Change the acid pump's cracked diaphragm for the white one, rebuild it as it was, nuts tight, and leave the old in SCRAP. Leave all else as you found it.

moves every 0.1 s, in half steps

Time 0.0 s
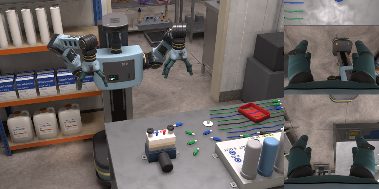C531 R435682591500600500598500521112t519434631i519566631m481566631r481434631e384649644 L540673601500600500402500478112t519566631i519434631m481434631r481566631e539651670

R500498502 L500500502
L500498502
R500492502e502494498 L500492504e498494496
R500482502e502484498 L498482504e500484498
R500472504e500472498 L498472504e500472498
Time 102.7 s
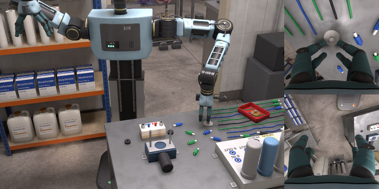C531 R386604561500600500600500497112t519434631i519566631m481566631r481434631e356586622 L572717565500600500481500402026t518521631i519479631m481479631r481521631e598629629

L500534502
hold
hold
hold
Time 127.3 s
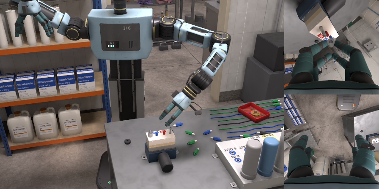C531 R385604561500600500600500497112t519434631i519566631m481566631r481434631e355585622 L520683512434571475475448418012t518512631i519484631m481494629r481508629e588633595

L507508515430574475500t500492497i500513495m500506497r500494498
L509508513430574475500i500514495r500494498
L509508511430576475500
L512508507430576475500r500495497
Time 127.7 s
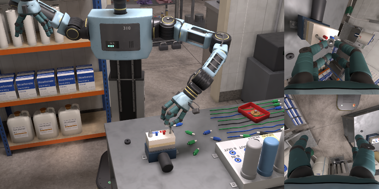C531 R385604561500600500600500497112t519434631i519566631m481566631r481434631e356585622 L522685514434571475439430464012t518512631i519484631m481494629r481507629e589634597

L512508505430576475500
L514508501430574475500
L514508499430574475500
L512508497428576475500e498504498
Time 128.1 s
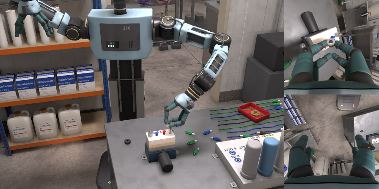C531 R385604561500600500600500497112t519434631i519566631m481566631r481434631e356585622 L524686514434571475425438523012t518512631i519484631m481494628r481507628e589636598

L510506495428576475500
L511504493428576475500
L511502491430574473500
L509500489432572475500
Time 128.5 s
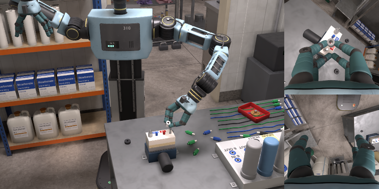C531 R385604561500600500600500497112t519434631i519566631m481566631r481434631e356585622 L526687513434571475440470574012t518512631i519484631m481494628r481507628e588637598

L507500488437566478500
L505500492457546485500
hold
hold
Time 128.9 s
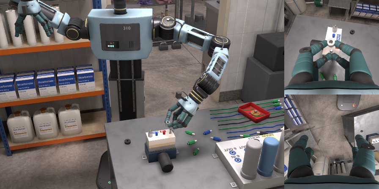C531 R385604561500600500600500497112t519434631i519566631m481566631r481434631e356585622 L527688511434571475464499593012t518512631i519484631m481494628r481507628e587638597

Lt500495498i500510496m500502499r500499499
L500498504t500497499i500506498m500498501r500502501
hold
L504500504
